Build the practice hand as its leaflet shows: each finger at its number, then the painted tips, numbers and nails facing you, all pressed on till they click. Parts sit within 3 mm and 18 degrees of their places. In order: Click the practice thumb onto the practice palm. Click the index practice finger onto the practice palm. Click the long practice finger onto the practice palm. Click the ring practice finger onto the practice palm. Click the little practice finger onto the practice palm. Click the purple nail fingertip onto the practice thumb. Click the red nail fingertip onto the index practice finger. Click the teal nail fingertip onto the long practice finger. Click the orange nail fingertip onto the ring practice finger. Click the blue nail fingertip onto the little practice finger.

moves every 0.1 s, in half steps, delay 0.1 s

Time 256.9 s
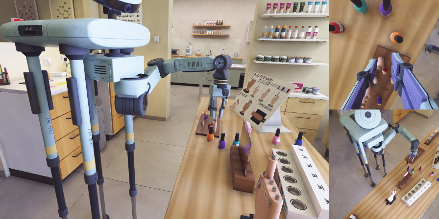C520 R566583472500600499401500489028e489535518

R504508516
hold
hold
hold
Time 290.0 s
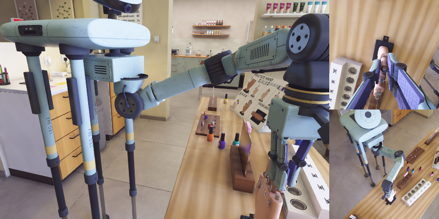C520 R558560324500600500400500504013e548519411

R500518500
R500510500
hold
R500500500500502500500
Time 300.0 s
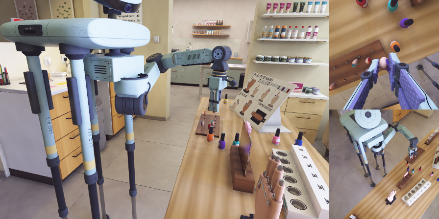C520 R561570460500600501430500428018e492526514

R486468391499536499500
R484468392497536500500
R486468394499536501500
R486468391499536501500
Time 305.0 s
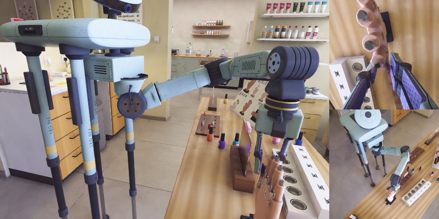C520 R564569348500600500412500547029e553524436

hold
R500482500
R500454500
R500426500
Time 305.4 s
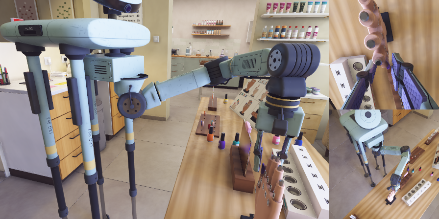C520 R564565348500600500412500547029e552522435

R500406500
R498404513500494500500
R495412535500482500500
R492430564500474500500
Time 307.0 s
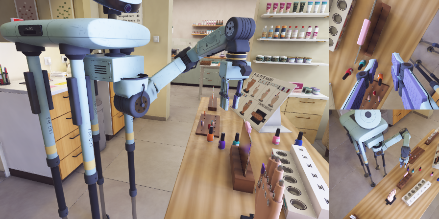C520 R559552416501600500402501480029e523520494

R501544599501472501500e434528567
R501544599501472501500e428524561
R501544599501470501500e414506555
R503546598500470500500e415506547
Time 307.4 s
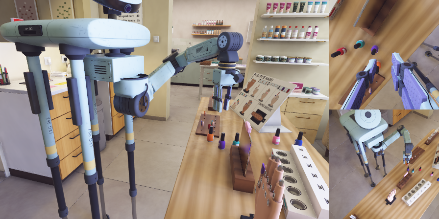C520 R559561437500600500409500460029e508525507

R504546599500472500500e426520541
R506548598500472500500
R507550593501472501500
R509554592503472500500
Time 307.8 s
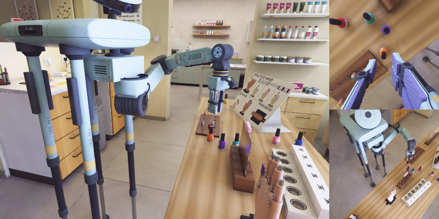C520 R560572458500600499419499441029e493531515

R510558591501472499500
R510562588501472499500
R510564582500472500500
R509560569500476500500
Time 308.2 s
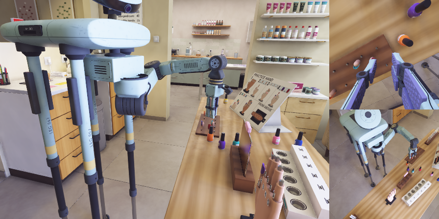C520 R562585477500600499433499426029e484539520

R506548552501482499500
R504528530503488500500
R503512511
R501502501
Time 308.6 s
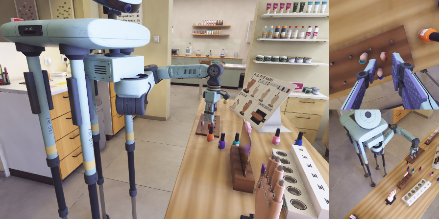C520 R563592484499600500441500419029e481542521

hold
hold
R501522499
R500546497499498499500
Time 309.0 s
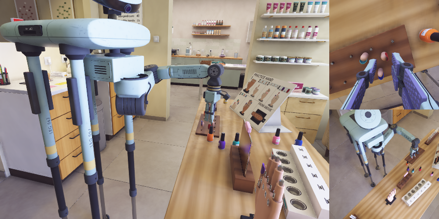C520 R563594484500600500441500419029e481543521

R500554497
R500548500
R500528500
hold
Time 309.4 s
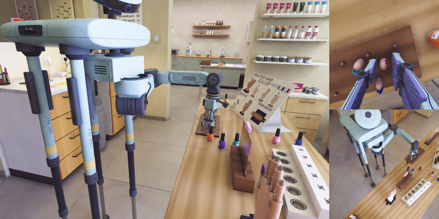C520 R563603484500600500441500419029e481548521

hold
R500498500501500499471
hold
R500500500
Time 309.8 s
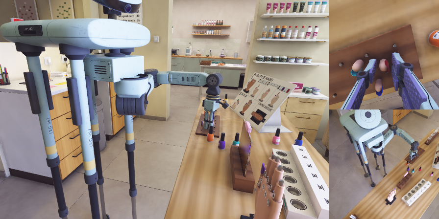C520 R563603484501600500441501419029e480548521

hold
hold
hold
hold
hold
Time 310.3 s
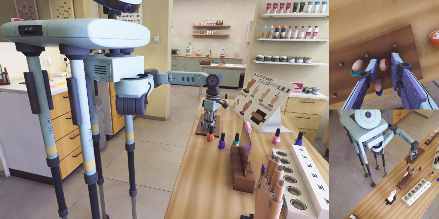C520 R563603484501600500441501419019e480548521

hold
hold
hold
hold
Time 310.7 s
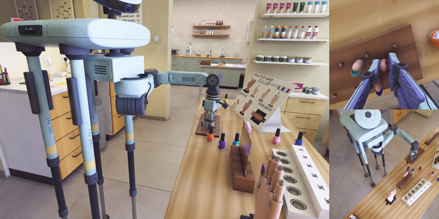C520 R563603484501600500441501419016e480548521

hold
hold
R500478500
R500456497
R499436487499508501500
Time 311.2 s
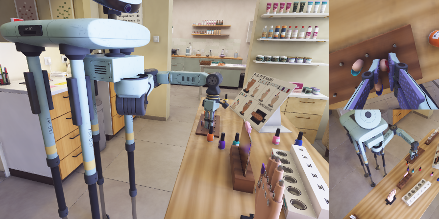C520 R563600484501600500441501419016e480545521

R496426473500518503500
R492424446501526501500
R490430421500530500500
R487440406500530500500
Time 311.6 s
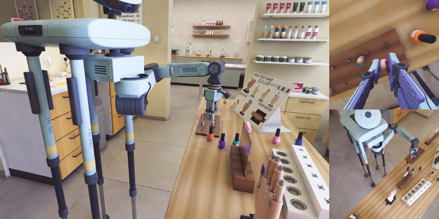C520 R562585475500600501430501428016e485537519

R486450402499528501500
R486456397499530501500
R487460395499530501500
R487460392499530501500
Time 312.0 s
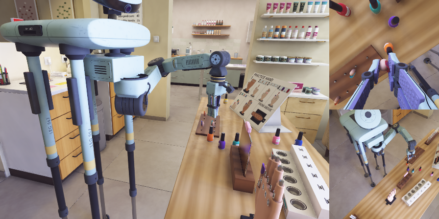C520 R559574454500600501417501445016e496530514

R487460395500528500500
R487462395499528499500
R487464395497530500500
R487464392499530501500
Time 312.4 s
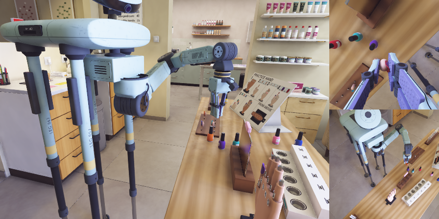C520 R556566432501600501407501464016e511523505

R487464392499530501500
R487466392499528501500
R489468394499528499500
R492468394499530499500
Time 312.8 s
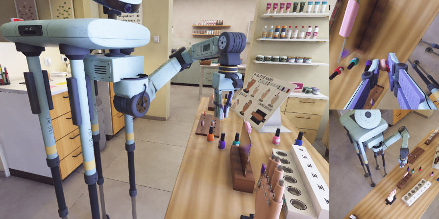C520 R554558409500600501401500485016e526516489

R494468394497530500500e565490412
R496468392499528501500e571504403
R500470391500528500500e561500396
R506474391499530499500e544488393
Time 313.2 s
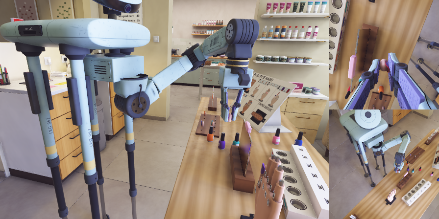C520 R553551386499600500400499507016e540514468

R510476393499530499500e533486396
R517478391499530499500
R526482391499528499500
R531484394499528499500
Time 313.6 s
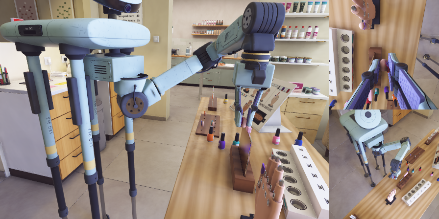C520 R556546362499600501404499529016e546512444

R531486397499528499500
R524490418497522497500
R518492444497516497500
R510494473
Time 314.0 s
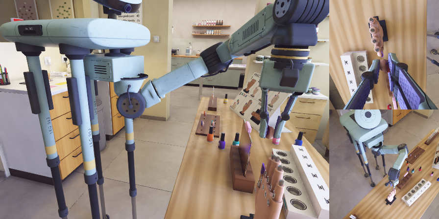C520 R561543343499600501411499546016e547513425

hold
hold
hold
hold
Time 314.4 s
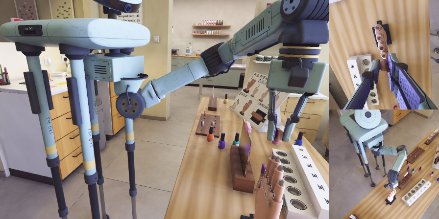C520 R562543341500600500412500547016e547512424

hold
R501518499
R501534499
R501540499500502500500
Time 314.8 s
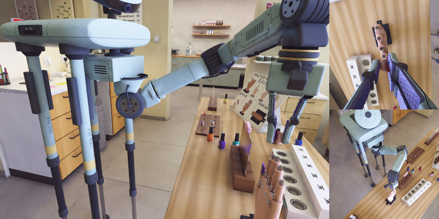C520 R562546340500600500412500547016e548514425

R501538499
R500528500
R500518500
R500508500
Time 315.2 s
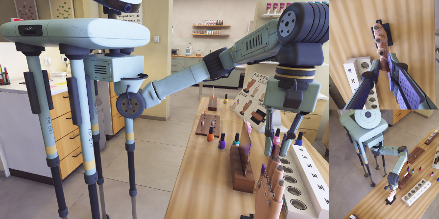C520 R562552340500600500412500548016e549517426

hold
hold
hold
R500510500
R500516500
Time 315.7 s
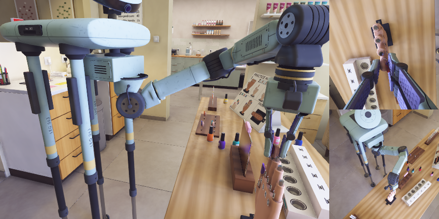C520 R562553340500600500412500548016e549517426

R501522501
R503524500
hold
R500516500
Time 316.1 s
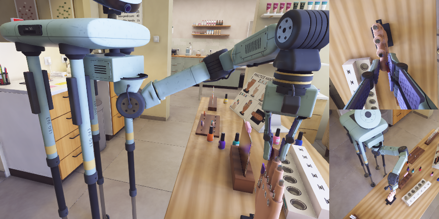C520 R562554340500600499412501548016e550518427

hold
hold
R501506499
R501500499
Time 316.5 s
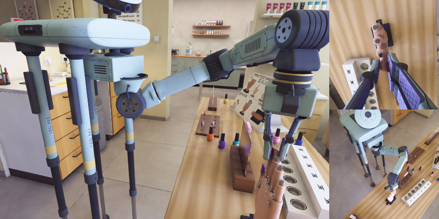C520 R562554340500600500412501548016e550518427

R500498500
hold
hold
R500498500500500500511
hold
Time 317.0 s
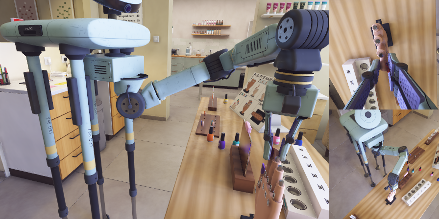C520 R562554340500600500412500548016e550518426

hold
hold
hold
hold
R500480500
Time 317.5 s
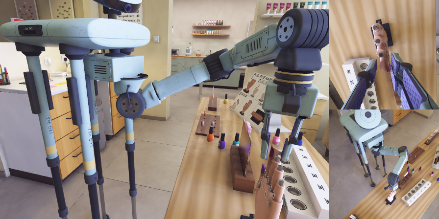C520 R562554340500600500412500548027e550517426

R500446500
R500422514
R500416537500498500500
R499434565
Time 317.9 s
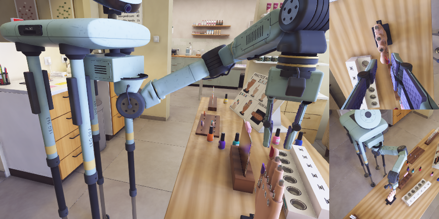C520 R562542342500600500412500548027e546511427

R497464592
R497492606
R497508612
R497520612501498501500
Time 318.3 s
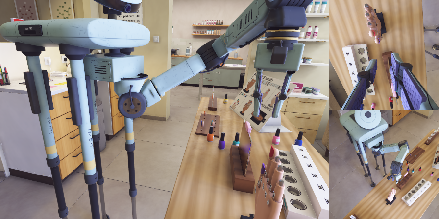C520 R561535362501600499412501547027e545511447

R496528610
R496530607
R497532609
R497534606501498501500
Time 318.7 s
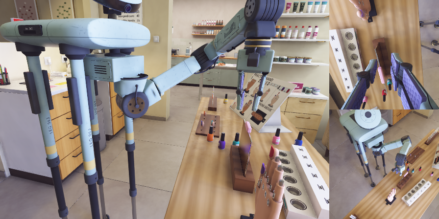C520 R560541385501600499411501546027e541517469

R497534606e453524598
R499536607e438512597
R499534607e428506592
R499536605e425508584
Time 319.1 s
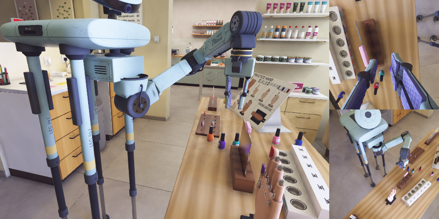C520 R560548408501600500411501546027e528521490

R500538603501498501500e430520577
R501542602e424516568
R504546602e421516563
R507548602e417508553
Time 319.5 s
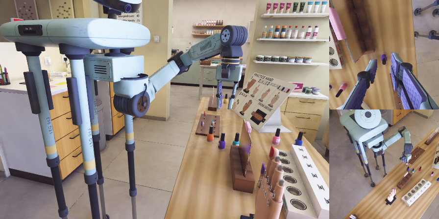C520 R560557430500600500411500545027e512525505

R513550599500498500500e427518546
R514552595e440528539
R516554594e440516530
R516554596e442514526
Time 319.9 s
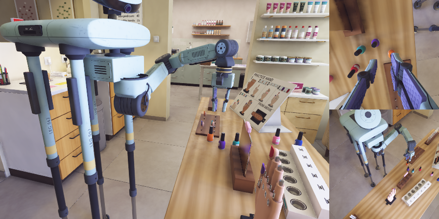C520 R562568452500600499410500544027e497529513

R517552595e453528523
R518554596501498499500
R519554594
R519552594
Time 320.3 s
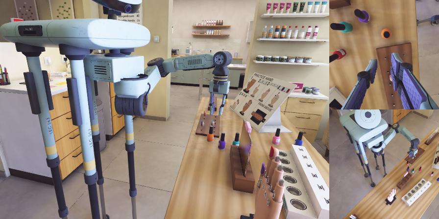C520 R565580473500600500410500544027e488536518

R519552594
R516546582500498500500
R513536562
R509522538
